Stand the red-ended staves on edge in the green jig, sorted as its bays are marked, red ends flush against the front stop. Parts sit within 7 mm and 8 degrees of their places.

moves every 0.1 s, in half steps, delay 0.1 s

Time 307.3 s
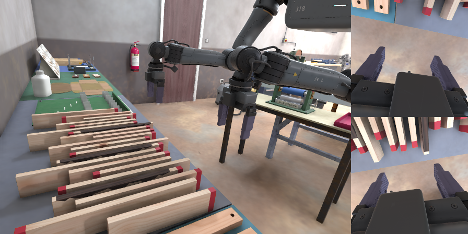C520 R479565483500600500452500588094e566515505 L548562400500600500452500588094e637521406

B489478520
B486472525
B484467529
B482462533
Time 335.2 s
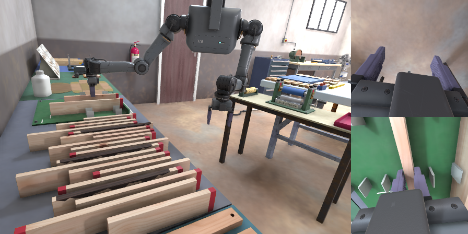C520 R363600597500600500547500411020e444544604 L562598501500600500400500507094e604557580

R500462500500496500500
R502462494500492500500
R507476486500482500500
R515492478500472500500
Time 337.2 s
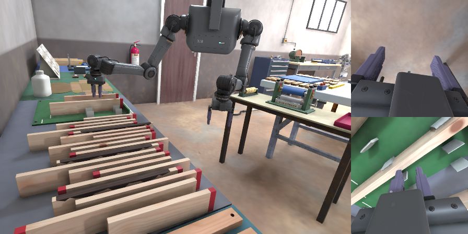C520 R382592565499600500600501506026e455552608 L562598501500600500400500507094e604557580

R522498463497464508500
R521498465498464510500
R522498463498464512500
R524500464498464512500
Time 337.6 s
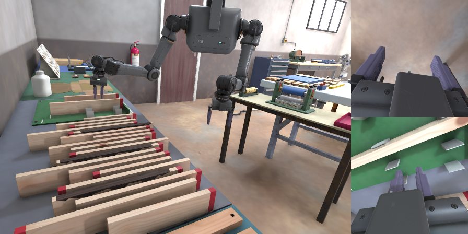C520 R387591557492600497594508533026e461554606 L562598501500600500400500507094e604557580

R524498464498466512500
R522498463498466510500
R521498465500464511500
R522496463500464513500
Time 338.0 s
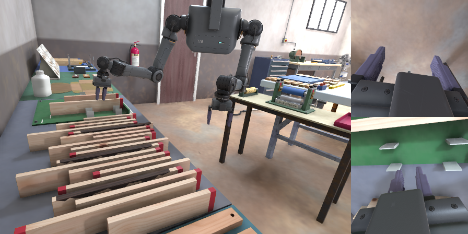C520 R392591549485599492581516557026e467557605 L562598501500600500400500507094e604557580

R524498464502466513500
R524498464502466513500
R521498465502464513500
R521498465503464514500
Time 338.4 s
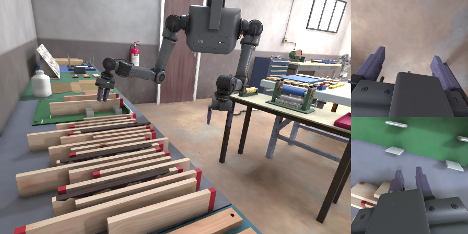C520 R397590541478597488561523576026e471558606 L562598501500600500400500507094e604557580

R522498463503466514500
R524498464505466515500
R524498464505466515500
R521498465505468517500
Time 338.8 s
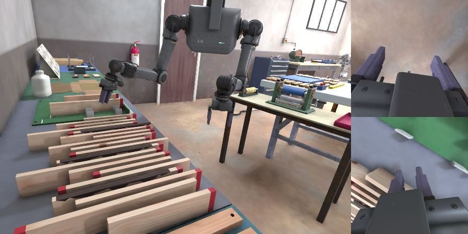C520 R403590533470594485535525590026e474559607 L562598501500600500400500507094e604557580

R522498463506466517500
R522498463507466515500
R522498463507468515500
R522500463507468515500
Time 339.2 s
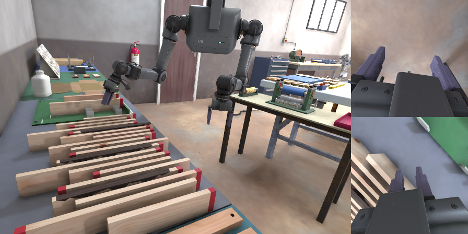C520 R407589525463591481508523597026e473559610 L562598501500600500400500507094e604557580

R521500465510468514500
R524502464512468513500
R522506463513468511500
R521512465514468509500
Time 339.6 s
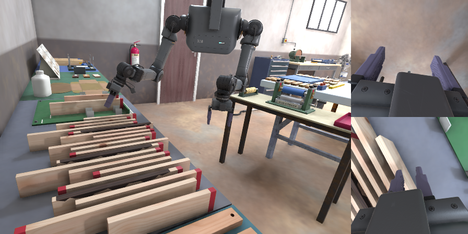C520 R412590517458588479482514597026e467557611 L562598501500600500400500507094e604557580

R521520467514468507500
R519526471515470506500
R515520478511476504500
R507512486505484504500
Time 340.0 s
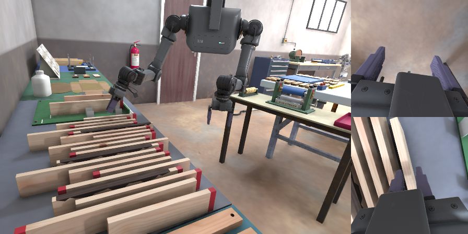C520 R417594510458588479460502591026e465556608 L562598501500600500400500507094e604557580

R504508495502492501500
hold
R500500500500500500500
hold
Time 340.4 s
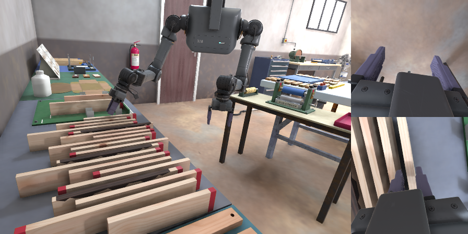C520 R417596509459588479455500589026e465556607 L562598501500600500400500507094e604557580

hold
R500508500
R498516499
R500518500
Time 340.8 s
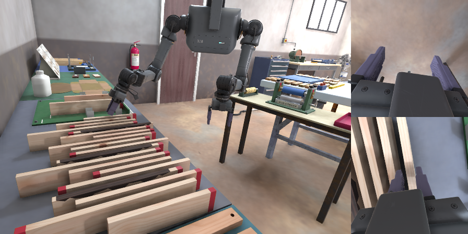C520 R417597509458588479455500589026e465556607 L562598501500600500400500507094e604557580

R500518500
R500516500
R500508500
hold
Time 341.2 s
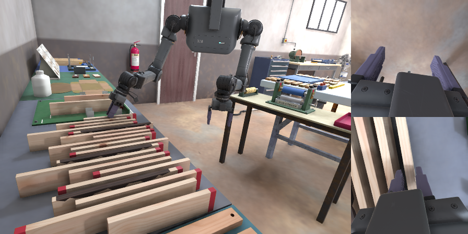C520 R417600509458588479455500589026e466556607 L562598501500600500400500507094e604557580

hold
R500502500500500500474
hold
hold
hold
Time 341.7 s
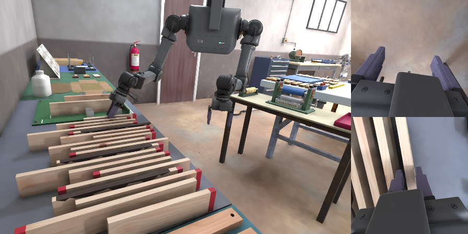C520 R417601509458588479455500589019e466556607 L562598501500600500400500507094e604557580

hold
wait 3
R499486502
R497468503
R490446516
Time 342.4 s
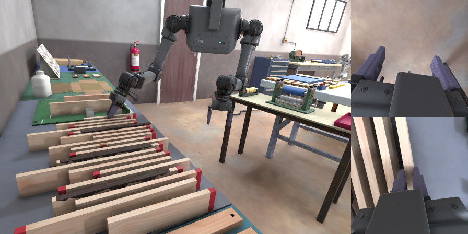C520 R417600509458588479455500589017e466556607 L562598501500600500400500507094e604557580

R483428530
R475422546
R468424559
R461440571
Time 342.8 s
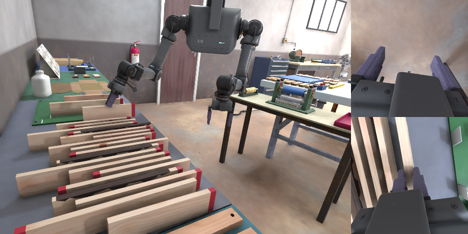C520 R414585516459588478455501589017e465556611 L562598501500600500400500507094e604557580

R456456580
R452474585
R451486587
R451494588
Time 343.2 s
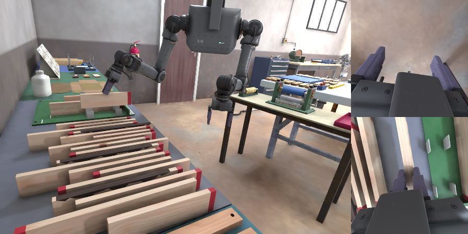C520 R404575533459588478454501589017e473558616 L562598501500600500400500507094e604557580

R451498588
R451500587
R451500587
R449500588501498503500
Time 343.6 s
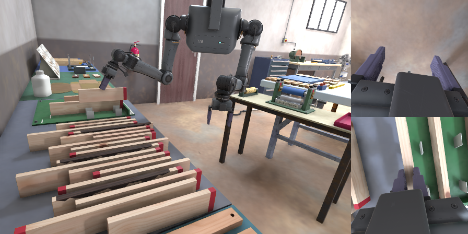C520 R394574552459588478454501589017e485561611 L562598501500600500400500507094e604557580

R449500588
R449500586
R449500586
R449498588
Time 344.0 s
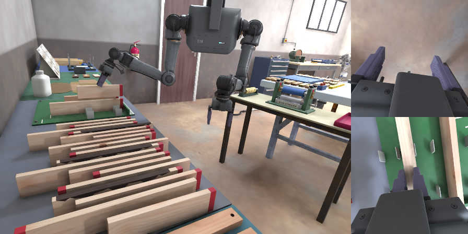C520 R383574572458588478453500588017e489560598 L562598501500600500400500507094e604557580

R451498588
R451498587
R449498588
R449498588
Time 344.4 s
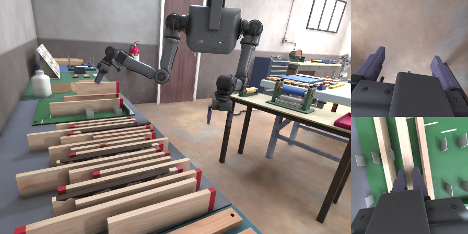C520 R373574592458588478453500588017e479557589 L562598501500600500400500507094e604557580

R451498588
R451500587501500498500
R451504587
R455506582
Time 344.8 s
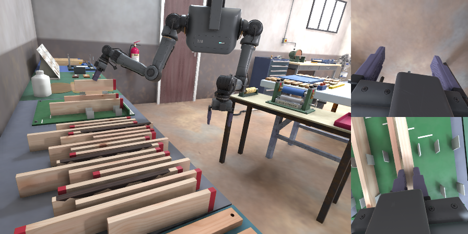C520 R362575611459588478453500588017e464553590 L562598501500600500400500507094e604557580

R464508570
R474506548
R483504530
R493502514
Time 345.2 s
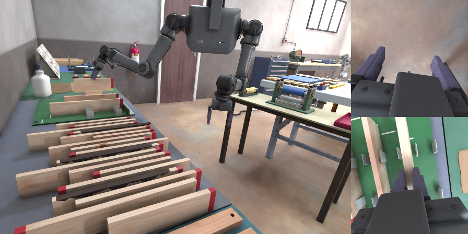C520 R353576626459588478453500588017e453549596 L562598501500600500400500507094e604557580

hold
hold
hold
R500514500
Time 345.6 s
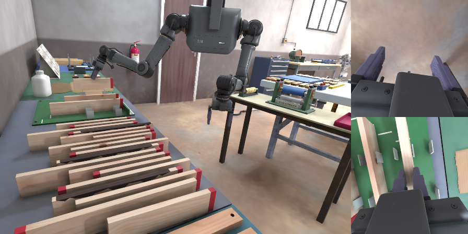C520 R352577628459589478453500588017e452549597 L562598501500600500400500507094e604557580

R502532501
R504540501
R502542501
R502554501
